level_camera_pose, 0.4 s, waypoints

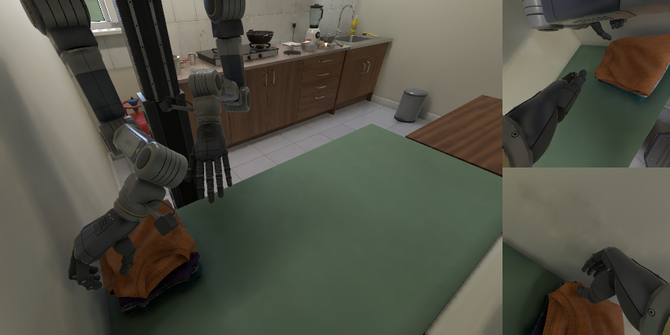R -276 421 219, -16 98 -11, -80 -19 -57, 30, tips 15 25 124, 21 69 125, 4 70 126, -12 70 122, -28 72 109. L -121 392 471, 0 100 0, -12 0 99, 30, tips 56 -104 74, 26 -143 97, 5 -154 102, -17 -145 97, -39 -121 88. Base. Camera 1354, -1 61 79, 100 2 0
R431605305484598489420481443030t500500500i500500500m500500500r500500500l500500500 L470598368500600500488500599030t500500500i500500500m500500500r500500500l500500500 B500500500

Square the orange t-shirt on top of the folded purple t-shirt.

R431604305485598489423481440034m499509501 L470598368500600500488500599029m500501500l499498497
